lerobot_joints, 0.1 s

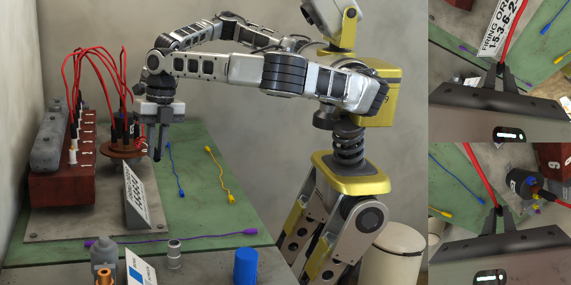R joints 108 41 -111 91 -95 86 -19, 525 -264 161, 18 -27 -95, 90 -34 27, 15. L joints 108 33 -108 80 -81 86 -25, 535 205 181, 8 10 -99, -93 -35 -11, 15. Torso joints 434. Base. Camera 571 1270 608, -15 -92 -35, -99 14 4
{"right_j1.pos": 108.4, "right_j2.pos": 40.6, "right_j3.pos": -110.7, "right_j4.pos": 90.9, "right_j5.pos": -94.5, "right_j6.pos": 86.3, "right_j7.pos": -19.1, "right_grip.pos": 14, "left_j1.pos": 108.5, "left_j2.pos": 33.1, "left_j3.pos": -107.9, "left_j4.pos": 79.9, "left_j5.pos": -80.7, "left_j6.pos": 86.4, "left_j7.pos": -24.7, "left_grip.pos": 14, "t1.pos": 434.2, "forward.pos": 0.0, "left.pos": 0.0, "turn_left.pos": 0.0}

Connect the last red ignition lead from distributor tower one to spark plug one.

{"right_j1.pos": 108.6, "right_j2.pos": 42.5, "right_j3.pos": -108.0, "right_j4.pos": 93.2, "right_j5.pos": -93.8, "right_j6.pos": 83.3, "right_j7.pos": -11.9, "right_grip.pos": 0, "left_j1.pos": 107.1, "left_j2.pos": 33.2, "left_j3.pos": -104.7, "left_j4.pos": 72.8, "left_j5.pos": -79.2, "left_j6.pos": 83.0, "left_j7.pos": -28.7, "left_grip.pos": 0, "t1.pos": 434.2, "forward.pos": 0.1, "left.pos": 0.0, "turn_left.pos": 0.0}
